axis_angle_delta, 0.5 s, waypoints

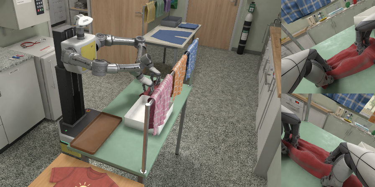R 710 -26 839, 4 18 -98, 100 -1 4, 28, tips 13 17 135, 25 60 136, 6 62 136, -11 62 132. L 709 116 840, 3 -18 -98, -100 0 -3, 5, tips 16 -36 136, 25 -57 136, 7 -58 136, -11 -54 132. Base. Camera 1291 -1656 1847, -32 80 -51, 92 39 4

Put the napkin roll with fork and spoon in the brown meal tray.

right position: 0.0 0.0 -0.1; gripper: 0.4; thumb: 0.2 1.6 -0.2; index: -0.1 -1.0 -0.2; middle: 0.0 -0.8 -0.2; ring: 0.0 -0.1 -0.1
left position: 0.0 0.0 -0.2; rotation: 0.35 0.92 0.18 0.1; gripper: 0.0; thumb: 0.3 -2.2 -0.7; index: -0.3 1.2 -0.5; middle: -0.1 0.8 -0.3; ring: 0.0 0.2 -0.1
base: 0.0 0.0 0.0
